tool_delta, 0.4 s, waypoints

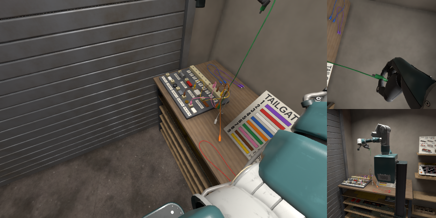R 316 136 504, 81 46 -37, 41 0 91, 1, tips 17 35 106, 19 56 107, 6 45 62, -11 43 55, -22 42 51. Base. Head -25 52. Camera 1593, 0 79 61, 100 0 0

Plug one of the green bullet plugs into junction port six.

R476493486500500500499t501516491i504484489m500499501r500500500l500500500 B500500500 E500500
